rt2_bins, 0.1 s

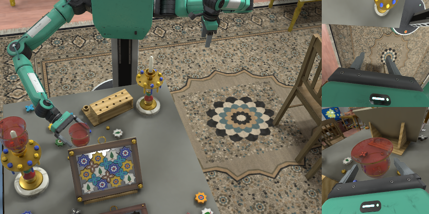R 752 -178 882, 48 79 -37, 86 -52 0, 110. L 457 401 1260, 1 0 -100, -99 -14 -1, 65. Base. Camera 1793 105 2298, -66 6 -75, 1 100 7

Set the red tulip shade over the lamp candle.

0 130 132 127 128 128 128 1 128 128 128 128 128 128 104 128 128 128
